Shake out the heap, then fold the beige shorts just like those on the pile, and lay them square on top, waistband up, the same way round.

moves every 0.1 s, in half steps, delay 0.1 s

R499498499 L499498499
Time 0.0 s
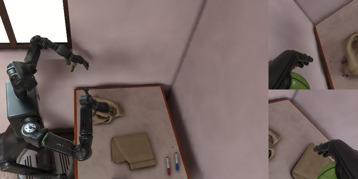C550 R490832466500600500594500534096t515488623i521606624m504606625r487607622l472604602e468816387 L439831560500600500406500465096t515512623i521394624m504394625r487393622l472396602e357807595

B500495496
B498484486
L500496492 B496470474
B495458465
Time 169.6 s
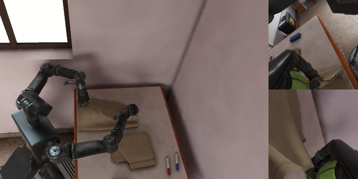C550 R552889508561579507484504599000t517538623i520553626m504546625r488547621l472549610e505833411 L448864503500600501470499595000t514464624i522449626m506447626r487453622l473451609e380836555

R494510530499500499500 L487520554500496500500e468508508
R495512528499500499500 L488522550500496500500
R494512527499500499500 L488524547501496499500
R495512526497500500500 L488528547503496500500
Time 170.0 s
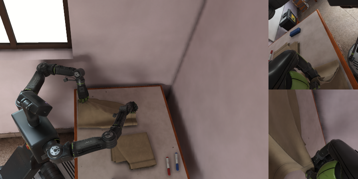C550 R551892516562579505484506599000t517538623i520553626m504546625r488547621l472549610e504836419 L446870515500600501467499594000t514464624i522449626m506447626r487453622l473451609e372839557

R495512523497500500500 L490528543501496501500
R496506513 L493516524500496500500
R497500503
hold
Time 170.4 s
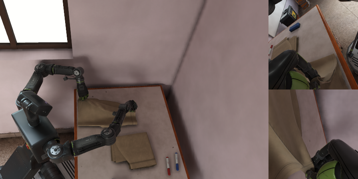C550 R550895520562579504484508598000t517538623i520553626m504546625r488547621l472549610e502838425 L444875523500600501464499593000t514464624i522449626m506447626r487453622l473451609e367842558

hold
hold
L499498499
R500498497
R500498494 L500498497
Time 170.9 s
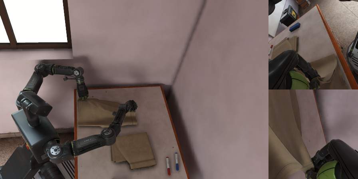C550 R550894520562579504484507598000t517538623i520553626m504546625r488547621l472549610e502838425 L444874523500600501464499593000t514464624i522449626m506447626r487453622l473451609e367842558

R500498494
L498498496
hold
hold
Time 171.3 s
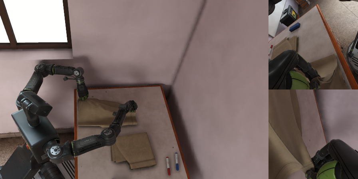C550 R551895519562579504484507598000t517538623i520553626m504546625r488547621l472549610e502838425 L444875522500600501464499593000t514464624i522449626m506447626r487453622l473451609e367842558

hold
R497504509499498499500 L496514516500498500500
R495512520 L491530533500496500500
R495516523497500500500 L490538540499496501500
R495516520497500500500 L489540537500496500500
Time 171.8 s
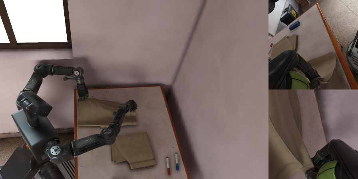C550 R550896522562578504483508598000t517538623i520553626m504546625r488547621l472549610e501840428 L444878526500600501463499593000t514464624i522449626m506447626r487453622l473451609e365844558

R496516516 L491540530500496500500
R497514514499500499500 L491540527500496500500
R497516514 L492542526500496500500e486510500
R497518511499500499500e484512529 L493544521500496500500
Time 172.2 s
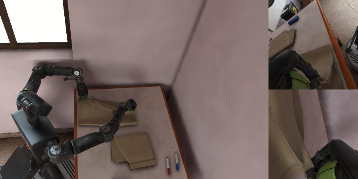C550 R550900526562578503483510598000t517538623i520553626m504546625r488547621l472549610e498844434 L442887534500600500460500592000t513464624i522449626m506447626r487453622l473451609e362849558

R497518509496500499500e481512529 L495544517501494499500
R499516507 L493546516
R499520504 L495548511500496500500
R500518503499500499500 L496548507500496500500
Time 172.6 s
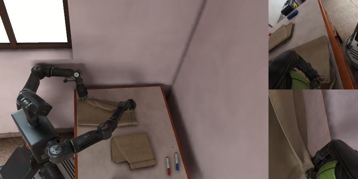C550 R550904529562578501483513598000t517538623i520553626m504546625r488547621l472549610e494847439 L440898538500600500457500590000t513464624i522449626m506447626r487453622l473451609e359851558

R500518500 L496548504500496500500
R499516499497500500500 L496544502500496500500
R500510497 L499526499
Rt500515494i500488495 L499508499
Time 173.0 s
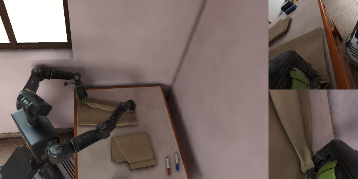C550 R550909530563578500483514598000t517537623i520553626m504546625r488547621l472549610e492850442 L440909540500600500455500589000t513464624i522449626m506447626r487453622l473451609e358855558

R498502496t500519492i500486494m501494496
Rt501523490i499484493m501493496 L500498497
Rt501526488i498483492m501492495
Rt501529485i497481491m502492495
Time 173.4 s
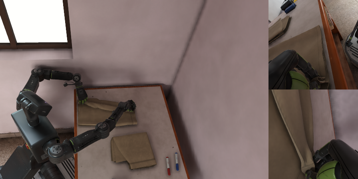C550 R550909530563578499483514598000t518538623i523553625m503546625r488547621l472549610e491851443 L439910540500600500454500589000t513464624i522450626m506447626r487453622l473451609e358856557

Rt503532483i499479490m502491495
Rm501490494
Rm502492495
Ri499478489
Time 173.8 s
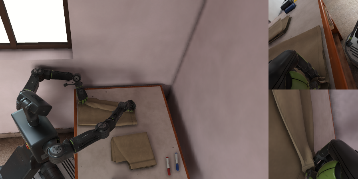C550 R550909530563578499483514597000t519539622i520554626m504543623r488547621l472549610e491851443 L440910540500600500454500589000t513464624i522450626m506447626r487453622l473451609e358856557

Rt501530484 Lt507461480i497523489
R498498496t499522490i499486493m500501498r499506501l498506501 L500498497t505471487i498514494m498506496r500494501l498495501
R498496496t497498500i500507500m499515502r498521502l497518502 L500496497t502497498i499492500m498489499r499480502l497484502
R498494496t496476502i500525500m499532503r499530501l500531500 L500494497t502520501i500474501m498479500r498471502l499471501
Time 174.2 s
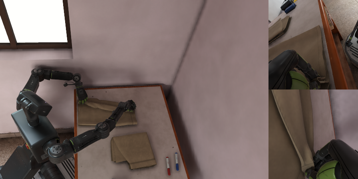C550 R550909530563578499483514597000t519539622i521554626m505544624r488548622l472550610e491851443 L440910540500600500454500589001t513464624i522450626m506447626r487452622l472450610e358856557

R498494496t496470502i500522500m499534502r501530500l501525499 L500492497t502526500i500470499m500475499r500476499l501473499
R498492496t497472501i500521499r501517498 L501492496t501527501i499476499m500481500r502487498l502485499
R500492494t499489500i500509499m500511499l502508498 L500492494t500512500i499489499r502492498l502491498
R500492494t500498500i500504500r500501499 L498492496t500503500i499497500l501496499
